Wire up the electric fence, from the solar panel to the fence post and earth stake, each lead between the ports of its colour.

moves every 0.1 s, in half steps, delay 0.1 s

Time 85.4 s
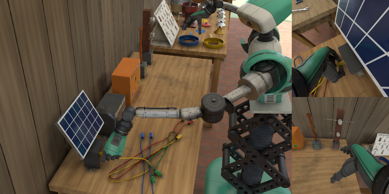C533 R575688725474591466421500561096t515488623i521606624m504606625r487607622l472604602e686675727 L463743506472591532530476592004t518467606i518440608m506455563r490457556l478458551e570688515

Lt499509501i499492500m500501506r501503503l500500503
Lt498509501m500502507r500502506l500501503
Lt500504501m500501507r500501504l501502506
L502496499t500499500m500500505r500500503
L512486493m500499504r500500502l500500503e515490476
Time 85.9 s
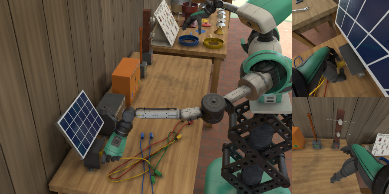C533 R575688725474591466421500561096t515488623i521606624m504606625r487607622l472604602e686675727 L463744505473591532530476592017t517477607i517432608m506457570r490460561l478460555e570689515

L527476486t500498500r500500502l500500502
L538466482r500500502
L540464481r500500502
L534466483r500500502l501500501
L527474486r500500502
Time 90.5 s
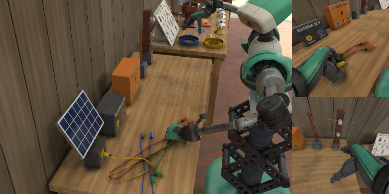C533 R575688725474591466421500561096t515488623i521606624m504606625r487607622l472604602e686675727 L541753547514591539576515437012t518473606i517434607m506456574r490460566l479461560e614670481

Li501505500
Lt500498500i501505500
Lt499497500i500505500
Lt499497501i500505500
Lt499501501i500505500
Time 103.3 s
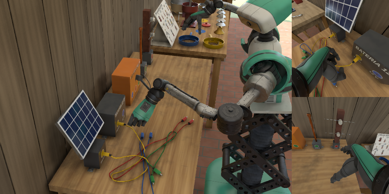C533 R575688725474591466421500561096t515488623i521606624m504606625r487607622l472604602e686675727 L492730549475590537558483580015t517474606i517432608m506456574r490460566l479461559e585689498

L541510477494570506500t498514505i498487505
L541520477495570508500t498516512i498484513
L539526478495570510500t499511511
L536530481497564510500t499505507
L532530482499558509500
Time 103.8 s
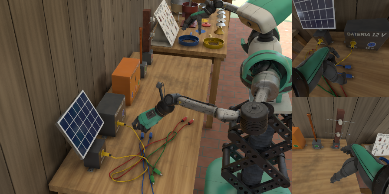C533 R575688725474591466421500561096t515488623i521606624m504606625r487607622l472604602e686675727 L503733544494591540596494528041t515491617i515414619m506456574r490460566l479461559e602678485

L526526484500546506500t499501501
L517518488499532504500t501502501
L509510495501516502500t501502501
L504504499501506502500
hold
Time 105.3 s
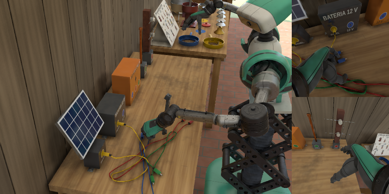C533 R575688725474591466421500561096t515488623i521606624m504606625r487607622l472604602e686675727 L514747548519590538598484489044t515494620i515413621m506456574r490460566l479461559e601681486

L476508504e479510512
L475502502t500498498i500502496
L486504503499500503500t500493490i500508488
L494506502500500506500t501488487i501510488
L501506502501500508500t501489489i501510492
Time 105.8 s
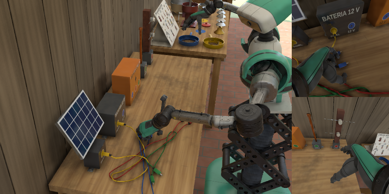C533 R575688725474591466421500561096t515488623i521606624m504606625r487607622l472604602e686675727 L509749549517591538598486489035t516489615i516420613m506456574r490460566l479461559e597683488

L503504501501500508500t501490494i501509497
L503504501501500508500
L503504503503500508500t500497499i501506499
L501504504503500508500
L501504502501500508500i500502500
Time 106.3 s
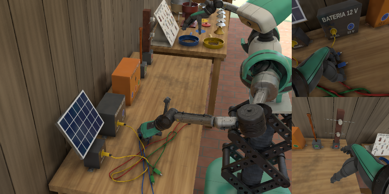C533 R575688725474591466421500561096t515488623i521606624m504606625r487607622l472604602e686675727 L509750549510591539599494489018t517477606i517432608m506456574r490460566l479461559e599683487

L503504501500500506500t500498500
L503504501500500506500t501497500
L501504502500500506500t501496500
L500506500t500498500i500504499
L500508500t500499500i500501500
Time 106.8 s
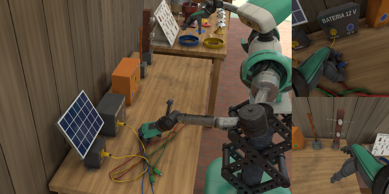C533 R575688725474591466421500561096t515488623i521606624m504606625r487607622l472604602e686675727 L509751550505592539599500489014t517474606i517433608m506456574r490460566l479461559e600682487

L502512499t500498499i500503499
L502514499t500499500i500498500
L500512500
hold
L500506500
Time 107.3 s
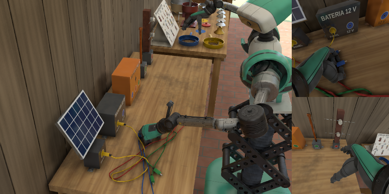C533 R575688725474591466421500561096t515488623i521606624m504606625r487607622l472604602e686675727 L509754550505592539599500489012t517472606i518434607m507457574r490460566l479461559e600683487

Lt500498501i500502501
Lt500496501i500504501
hold
Lt500496500i500505500
Li501505500
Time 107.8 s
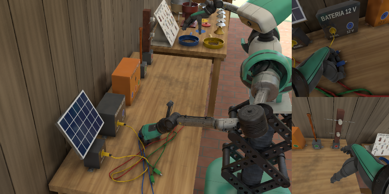C533 R575688725474591466421500561096t515488623i521606624m504606625r487607622l472604602e686675727 L509754550505592539599500489007t518469606i518437608m507457574r490460566l479461559e600683487

hold
Li500504500
L500506500500500500500t500500499i500501499
Lt500495497i501505497m500500498r500500498l500500498
Lt501490495i502509495m500500497r500500497
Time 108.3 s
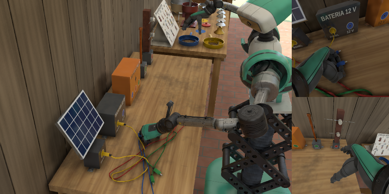C533 R575688725474591466421500561096t515488623i521606624m504606625r487607622l472604602e686675727 L509754550504592539599500488004t518468606i518441607m507457574r490460566l479461559e600683487

Lt501489495i502510495m500500497l501500497
Lt501489496i502511496m500500497r500500497
Lm500500497r500500497l501500498
Lm500500497l500500498
Li500511494m500500497r500500497l500500498
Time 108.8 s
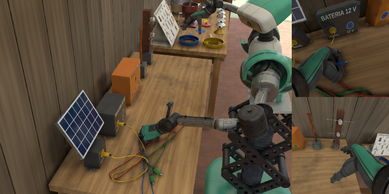C533 R575688725474591466421500561096t515488623i521606624m504606625r487607622l472604602e686675727 L509754550504592539599500489002t518466605i521442607m507456569r490460562l479460556e600683487

L502502499
L502500499m500500497r500499497l500499498
L501490497
L499476498
L498464501t501493497i502507497m500499498r499499498l500499498
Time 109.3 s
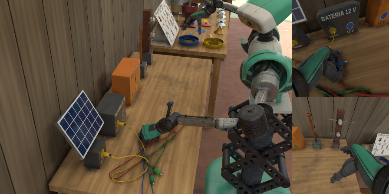C533 R575688725474591466421500561096t515488623i521606624m504606625r487607622l472604602e686675727 L509752550505592539599500489002t518466606i518442607m507456565r490459558l479459553e600683487

L501462502t500496498i501505498
L500464500m500499498
L500468500r500498499
L500482500
hold
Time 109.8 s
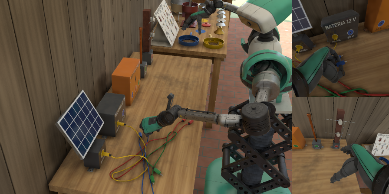C533 R575688725474591466421500561096t515488623i521606624m504606625r487607622l472604602e686675727 L509743550504592539599500489003t518466606i518441608m507455563r490458556l478459551e602680485

L500500500
hold
L501498504500498500500
L500492519499488498500
L500486540499476496500
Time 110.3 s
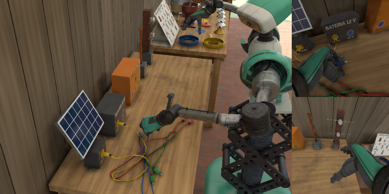C533 R575688725474591466421500561096t515488623i521606624m504606625r487607622l472604602e686675727 L509743550504592539600500490003t518466606i518441608m507455562r490457556l478459551e602679485

L498478565498462494500i501506496
L496472578499452492500
L496470591499444492500t501495498i502508496
L497474597501440491500t501493497i502509495e422554566
L496478601501438491500t501492497i502510495e412554587
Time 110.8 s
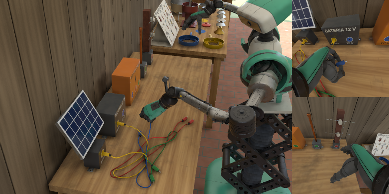C533 R575688725474591467421500561096t515488623i521606624m504606625r487607622l472604602e686675727 L509737570495592539595493530003t518466606i519442608m507455562r490457556l478459551e593687492

L497486603503436490500t501491496i501510494e410554609
L499496604503436490500t502489495i502511493e416550626
L500506606505438490500e428542636
L500514606505438492500e443534642
L499520603506438494500e458526645
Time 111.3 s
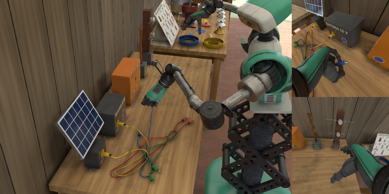C533 R575688725475591467421500561096t515488623i521606624m504606625r487607622l472604602e686675727 L507736597481591536562483577002t518466606i521442607m507455562r490457556l478459551e571700521

L500522596506444494500e475518637
L499524585507450495500e489510623
L489522564506464498500
L477516542504478499500
L470510523502490499500
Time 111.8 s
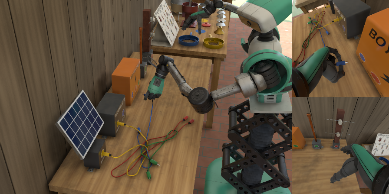C533 R575688725474591466421500561096t515488623i521606624m504606625r487607622l472604602e686675727 L505742619470591529522476595002t518466606i522442607m507455562r490457556l478459551e565704554

L471508513
L481504505t503491496i499510495
Lt503495498i498506497
Lt503496498i498505497
Lt502496498i499505497
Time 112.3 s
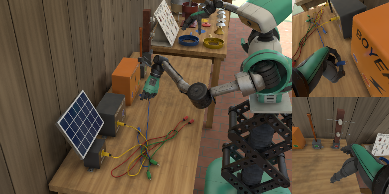C533 R575688725474591466421500561096t515488623i521606624m504606625r487607622l472604602e686675727 L500743621470591529519476595003t519466606i520442607m507455562r490457556l478459551e565702561

Li500505498
hold
hold
L486502503501502504500
L472504504502504506500
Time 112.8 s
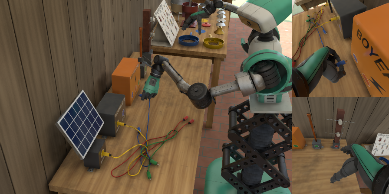C533 R575688725474591466421500561096t515488623i521606624m504606625r487607622l472604602e686675727 L500743621469591529520476595003t520467606i518442608m507455562r490457556l478459551e565702561

L470504505
L474502505499502504500
L479502506
L484500504
L487498505
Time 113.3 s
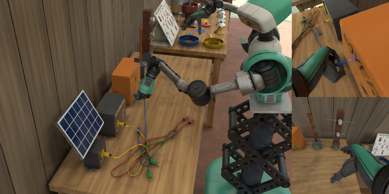C533 R575688725474591466421500561096t515488623i521606624m504606625r487607622l472604602e686675727 L492744622467589530523476595003t520467606i518442608m507455562r490457556l478459551e565701564

L489498504500498500500
Lt500495498i501507497
Lt501494498i502508496
L494502502t501493497i502509495
L494502502t502491496i502510494
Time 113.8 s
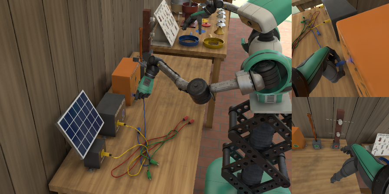C533 R575688725474591466421500561096t515488623i521606624m504606625r487607622l472604602e686675727 L491744623467589530522476595003t518466606i519442607m507455562r490457556l478459551e565700566

Lt502490496i502511494
Lt502490495
hold
hold
hold
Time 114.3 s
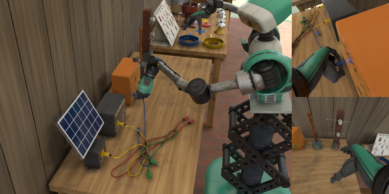C533 R575688725474591466421500561096t515488623i521606624m504606625r487607622l472604602e686675727 L491744623466589530522476595002t518466605i520442607m507455562r490457556l478459551e564700566

Lt502488495i501514492
Lt503480489i503520486m500500501
L494500502t504478487i504522484
Lt504477486i504523483
Li505523484
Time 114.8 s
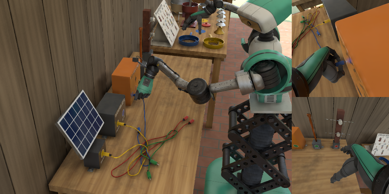C533 R575688725474591466421500561096t515488623i521606624m504606625r487607622l472604602e686675727 L491744623467589530522476595001t517465605i519442607m507455563r490457556l478459551e564700566

L494500502502498499500m500500499
L489498506502496499500
L483498511500492500500
L479498512501490502500
L475496513501492502500t504477486i505523485
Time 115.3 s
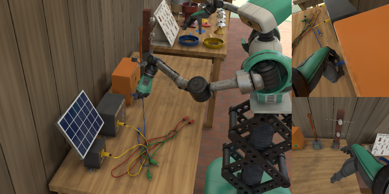C533 R575688724474591467421500561096t515488623i521606624m504606625r487607622l472604602e686675727 L490744623466589529517476596001t517465605i518442607m507455562r490457556l478459551e565699569

L481498511500496500500
hold
hold
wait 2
L491500505500506500500
L494500502500512500500
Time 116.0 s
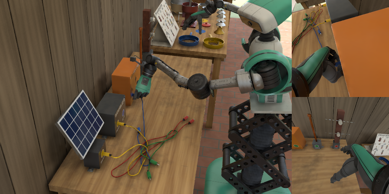C533 R575688724474591467421500561096t515488623i521606624m504606625r487607622l472604602e686675727 L488744624464589528514476596001t514464605i518441608m507455562r490457556l478459551e565697573

L498502501500514500500
L502502499500512500500
L500502500499508498500
Lt503482489i504519488
Lt500493497i501507497
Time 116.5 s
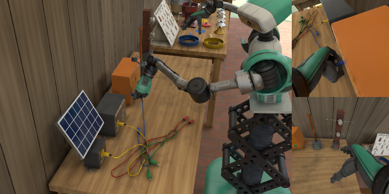C533 R575688725474591466421500561096t515488623i521606624m504606625r487607622l472604602e686675727 L489744624466589531522475594001t517464605i518442608m507455562r490457556l478459551e564699568

Lt499500500i500500501
Lt500501500i500499500
Lt500502500i500499500
Lt500503501i500499499
Lt500506501i499495499m500501502r500501501l500501501
Lt500510502i499491499m500501506r500501502l501502503
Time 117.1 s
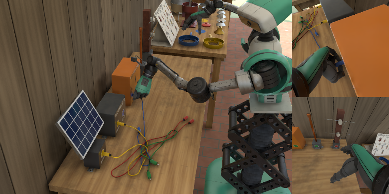C533 R575688725474591466421500561096t515488623i521606624m504606625r487607622l472604602e686675727 L489744624467589531523476594006t516468606i518439608m507455562r490457556l478459551e564699568

Lt501507501m500502507r500502506l500502505
Lt501502499i500497500m500501507r500501504
L504498499t501499499m500500506
L514488493m499499505r500502503l501500502e494500479
L529476485m499500504r500502503
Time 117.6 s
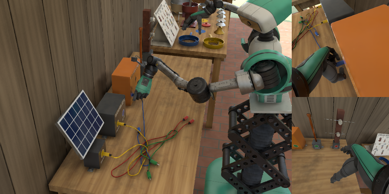C533 R575688725474591466421500561096t515488623i521606624m504606625r487607622l472604602e686675727 L490743624467589531523476594015t517474606i517432607m507457572r490459561l478461556e564699568

L538466482m500500502r500501503l501500502
L544464480r500500502l500500502
L540468481
L531476485r500499501l500500502
L516486492r500499501
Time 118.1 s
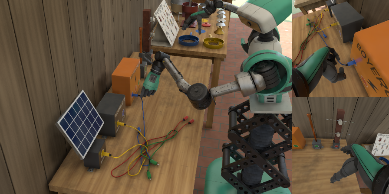C533 R575688725474591466421500561096t515488623i521606624m504606625r487607622l472604602e686675727 L500735619467589531523476594015t517474606i518432607m506457575r490461565l478461559e564701557

hold
hold
L502494487496512501500
L501488468494526502500
L501484449494540502500
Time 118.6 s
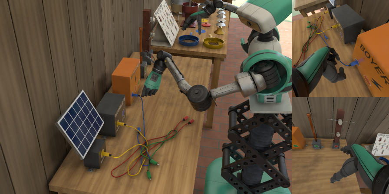C533 R575688725474591466421500561096t515488623i521606624m504606625r487607622l472604602e686675727 L501733616468589531529477593015t517474606i518432607m506457575r490460566l479461560e564701554

L502480435492548503500e508488399
L503482427491556505500e518482385
L504484422490560508500e531482378
L504492422492562507500e542482381
L504498422493562509500e552478386
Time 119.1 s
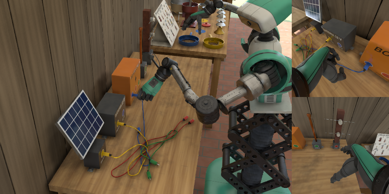C533 R575688725474591466421500561096t515488623i521606624m504606625r487607622l472604602e686675727 L502729598481591537571487570015t517474606i518432607m506457575r490460566l479461560e567698527

L504506422495562510500e563472392
L505514424495560510500
L503516431497554510500
L504516439498548507500
L501512455498536507500
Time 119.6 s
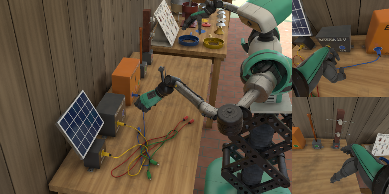C533 R575688725474591466421500561096t515488623i521606624m504606625r487607622l472604602e686675727 L504731578494592539597497523015t517474606i518432607m506457575r490460566l479461560e583691500

L499508468500524506500
L500506483501514502500
L500502494
L499500498500500500500
hold
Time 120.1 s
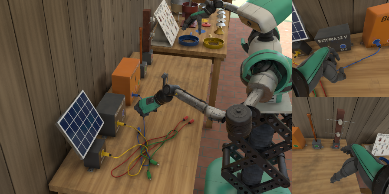C533 R575688725474591466421500561096t515488623i521606624m504606625r487607622l472604602e686675727 L504733572497592540600500507015t517474606i518432607m506457575r490460566l479461560e590688494

B500501500
B500509500
B501522500
B502535500
B502544499
B501545499
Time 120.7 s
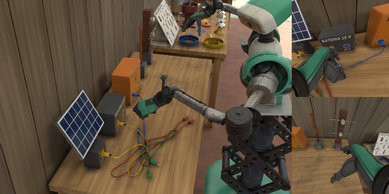C533 R573689718474590466421500561096t515488623i521606624m504606625r487607622l472604602e684675719 L502732565497592539600500508015t517474606i518432607m506457575r490460566l479461560e588688486

B501538500
B501525500
hold
hold
hold
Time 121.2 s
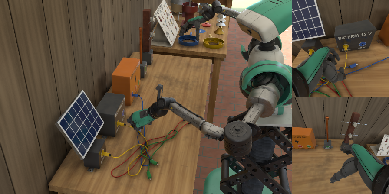C533 R568688699474591467421500561096t515488623i521606624m504606625r487607622l472604602e680675702 L497733547497591540600500507015t517474606i518432607m506457575r490460566l479461560e583687469

hold
hold
hold
L500500500
hold
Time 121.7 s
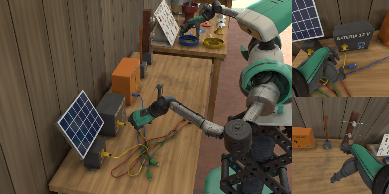C533 R568688701474591467421500561096t515488623i521606624m504606625r487607622l472604602e680675703 L497733548497592540600500507015t517474606i518432607m506457575r490460566l479461560e583688470

hold
hold
L497520503
L497542510
L495560515500502500500
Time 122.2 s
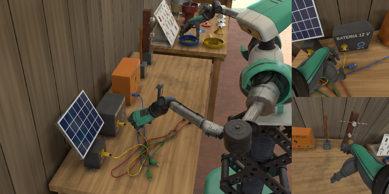C533 R569688701474591467421500561096t515488623i521606624m504606625r487607622l472604602e680675703 L497734549497592540600500507015t517474606i518432607m506457575r490460566l479461560e583688470

L494568519
L495558521
L497544522
L498530524
L499522526
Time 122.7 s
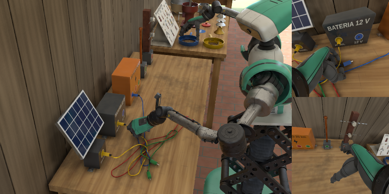C533 R568688701474591467421500561096t515488623i521606624m504606625r487607622l472604602e680675703 L496749554498592540600500506015t517474606i517432607m506457575r490460566l479461560e580695475

L499518526
L500518523i499501500
L503514514
L505510507
Lt501497500i500500501
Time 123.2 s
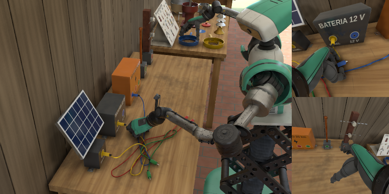C533 R568688701474591467421500561096t515488623i521606624m504606625r487607622l472604602e680675703 L495753559497592540600501507016t517474606i517430607m506457575r490460566l479461560e578699479

Lt501495500
Lt500496500i500501500
Li500501500
Lt500499500i500501500
Li500500501
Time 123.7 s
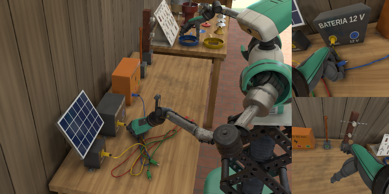C533 R569688701474591467421500561096t515488623i521606624m504606625r487607622l472604602e680675703 L495753560496592540600501507012t517470606i517428607m506457575r490460566l479461560e578699479

L503506503t500503500i500501500
Lt500499499i501505499m500500498r500500499l500500498
Lt500499500i501505500m500499500r500500501l501500500
hold
Li500499501m500500501r500500501l500500501
hold
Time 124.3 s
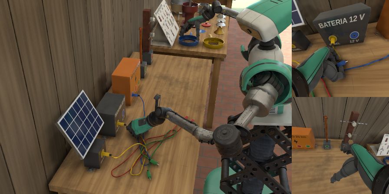C533 R569688701474591467421500561096t515488623i521606624m504606625r487607622l472604602e680675703 L495753560496592540600501507012t518470606i517430607m506456574r490460566l479461560e578699479

hold
Lt500499500
Lt500500499i500504499m500500499r500500499l500500499
Lt500495497i501509497m500500497r500500497l501500497
Lt501491496i502513496
Lm500500497r500500497
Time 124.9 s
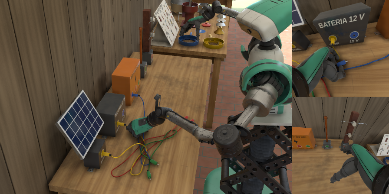C533 R569688701474591467421500561096t515488623i521606624m504606625r487607622l472604602e680675703 L495754560496592540600501507010t518468605i517430606m506456574r490460565l479461559e578699479

Lt501494498m500500497r500500497l501500497
Lt501495499i501506499m500500497
Lt501495498i501507499m500500497r500500497
Lt500494498i501508499m500500497r500500497l500500498
Lt500493497i501509498m500500497l500500498
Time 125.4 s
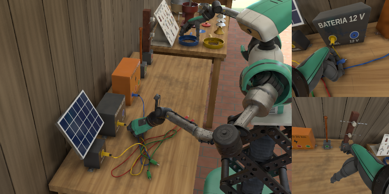C533 R569688701474591467421500561096t515488623i521606624m504606625r487607622l472604602e680675703 L495754560497592540600501507001t518462604i518436605m507456569r491460561l480461555e578699479

Li502510497m500500497r500499497l500500498
Lm500500497l500499498
Lt501492496r499499498
L504502501m500499498r499499499
L507494489i501510497l500499499
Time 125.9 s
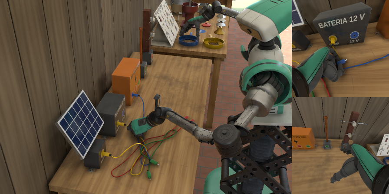C533 R569688701474591467421500561096t515488623i521606624m504606625r487607622l472604602e680675703 L495754560497592540600500507000t518462605i518436606m507456564r491459557l479460552e578699479

L506482476m500499499r500499499
L504470471
L501462474t502491495i502511496r500498499l500499500
L501460485
L499464492
